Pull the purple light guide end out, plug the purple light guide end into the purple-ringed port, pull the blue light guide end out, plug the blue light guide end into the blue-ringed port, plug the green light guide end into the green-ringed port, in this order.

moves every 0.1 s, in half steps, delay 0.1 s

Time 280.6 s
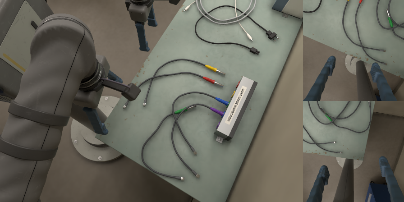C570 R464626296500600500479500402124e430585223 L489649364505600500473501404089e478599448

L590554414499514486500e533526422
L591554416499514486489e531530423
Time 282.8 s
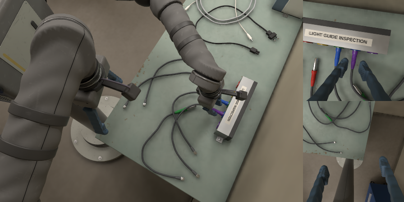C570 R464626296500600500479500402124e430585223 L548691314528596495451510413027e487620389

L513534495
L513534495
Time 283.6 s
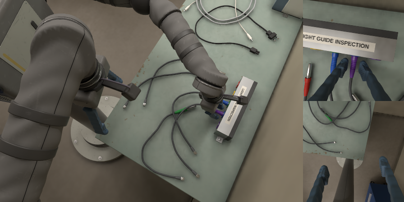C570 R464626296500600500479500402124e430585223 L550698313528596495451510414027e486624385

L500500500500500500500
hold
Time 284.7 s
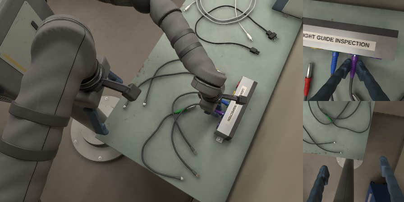C570 R464626295500600500479500402124e430585223 L550698313529596495450510414011e486624386

L451500528
L447502527
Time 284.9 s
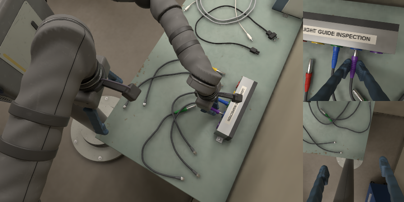C570 R464626295500600500479500402124e430585223 L546698315529596495451510414011e487623390

L452500507
L455502486
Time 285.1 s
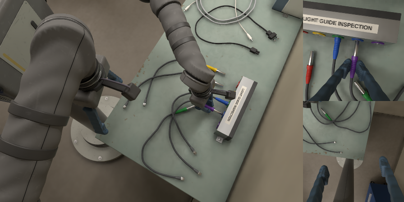C570 R464626296500600500479500402124e430585223 L542698318529596495451510414011e488622395

L458500463
L464500451
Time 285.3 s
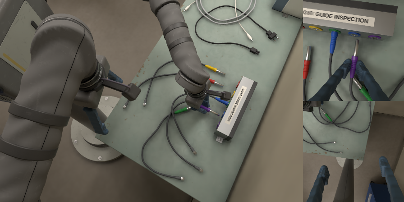C570 R464626296500600500479500402124e430585223 L538698316528596495451510414011e488622396

L477498454
L492498465
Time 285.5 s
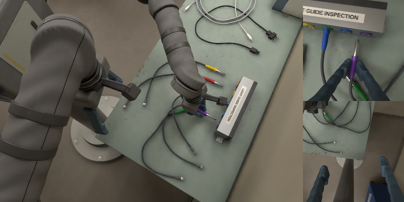C570 R464626296500600500479500402124e430585223 L535698312528596495451510414011e488621393

hold
L502500491
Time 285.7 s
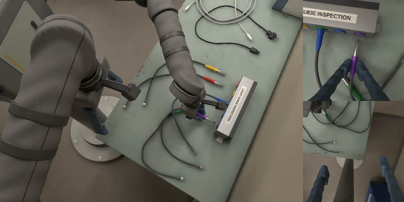C570 R464626296500600500479500402124e430585223 L534698309528596495451510414011e487621390

L501500498
hold
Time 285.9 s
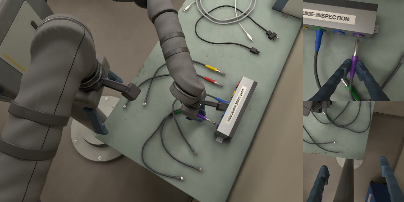C570 R464626296500600500479500402124e430585223 L534698308528596495451510414011e487621389

hold
L505500497500500498500
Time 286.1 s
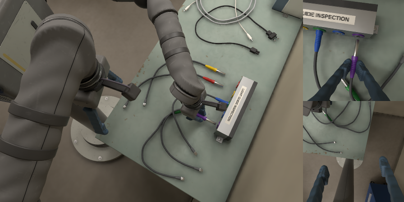C570 R464626296500600500479500402124e430585223 L534698308528596495450510414011e487621389

L511498493
L515498492
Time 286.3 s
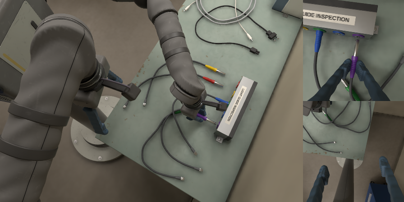C570 R464626296500600500479500402124e430585223 L535698308528596495451510414011e487621389

L513498493
L509500496
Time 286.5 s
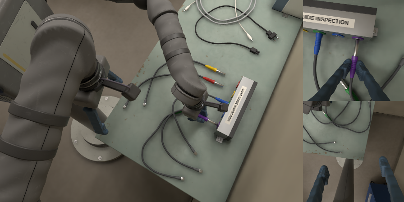C570 R464626296500600500479500402124e430585223 L536698307529596495450510414011e487621387

hold
hold
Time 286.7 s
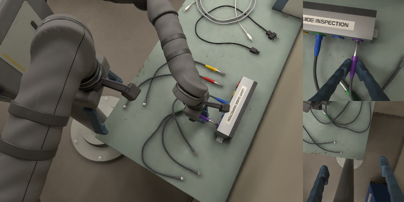C570 R464626296500600500479500402124e430585223 L537698307529596495450510414011e487621387

L500500500
hold
L502500500
L507500496
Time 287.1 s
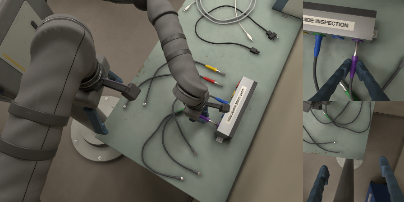C570 R464626296500600500479500402124e430585223 L537698307529596495450510414011e487622386

L514500490
L521500487
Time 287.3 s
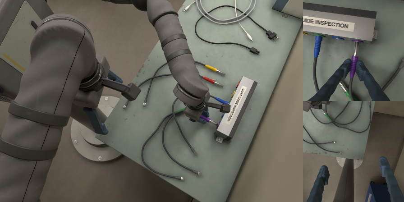C570 R464626296500600500479500402124e430585223 L538698306529596495450510414011e486622385

L527500483
L529500483
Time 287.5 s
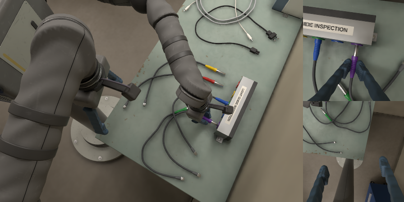C570 R464626296500600500479500402124e430585223 L540698305528596495451510414011e486622383

L534500479
L533500482
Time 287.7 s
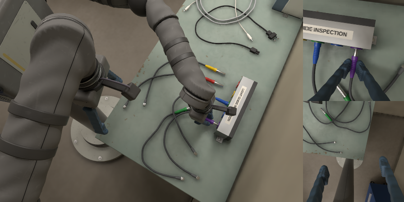C570 R464626296500600500479500402124e430585223 L541698304527596496451510413011e485622380

L535500481
hold
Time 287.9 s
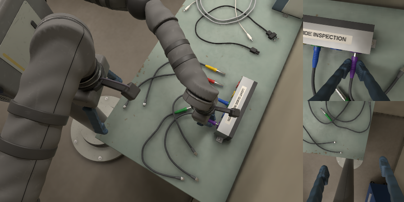C570 R464626296500600500479500402124e430585223 L544698303528596495451510414011e484622378

L513502493
L504502499
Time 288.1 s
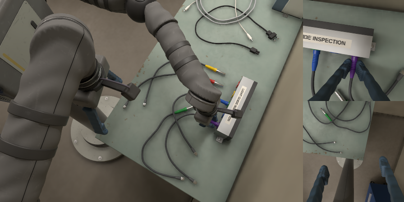C570 R464626296500600500479500402124e430585223 L545698302528596495451510414011e483622375

L498502500
L497502503
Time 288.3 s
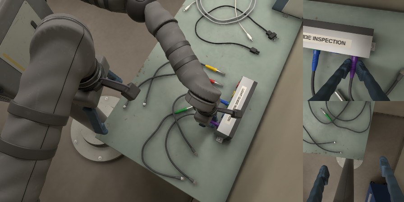C570 R464626296500600500479500402124e430585223 L545698302528596495451510414011e483622376

hold
L496502501
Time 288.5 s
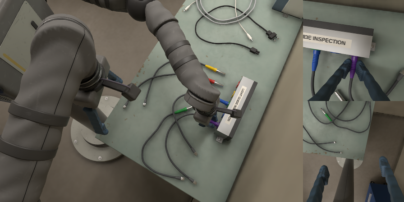C570 R464626296500600500479500402124e430585223 L545698302529596495451510414011e484622377

hold
hold
L500500500500500500500
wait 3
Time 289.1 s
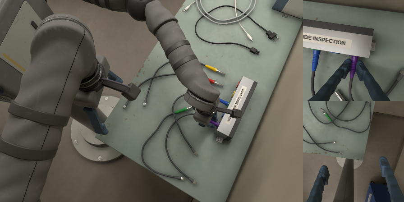C570 R464626296500600500479500402124e430585223 L545698302529596495450510414011e484622377

L500500500500500500516
hold
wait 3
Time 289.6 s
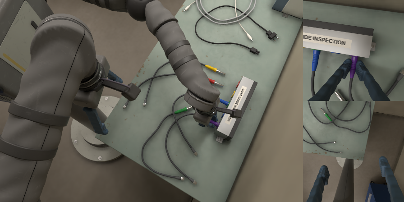C570 R464626296500600500479500402124e430585223 L545698302529596495450510414011e484622377

hold
L498496500
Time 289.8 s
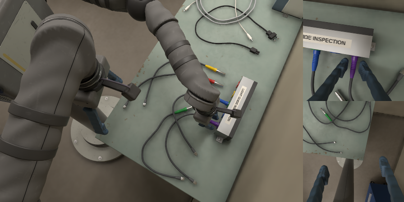C570 R464626296500600500479500402124e430585223 L545698302529596495450510414027e484622377

L494488501
L491476506
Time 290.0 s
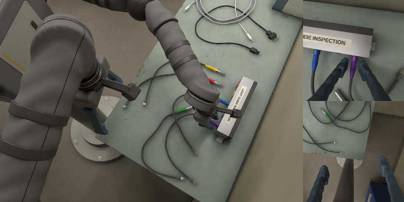C570 R464626296500600500479500402124e430585223 L545698302529596495450510414027e484622377

L489458513
L496452526
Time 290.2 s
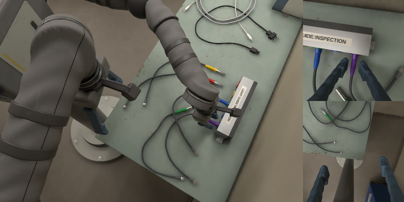C570 R464626296500600500479500402124e430585223 L544695303529596495451510414027e484621378

L516462550
L535482568500500502500
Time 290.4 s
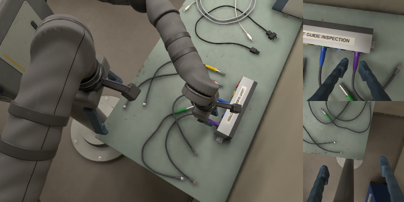C570 R464626296500600500479500402124e430585223 L543691305529595495450510414027e486618381

L548494581
L547502577
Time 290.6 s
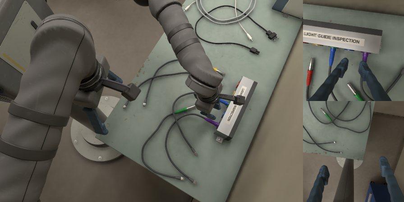C570 R464626296500600500479500402124e430585223 L548690313529596495450510414027e488616389

L545508567500500502500
L536520549
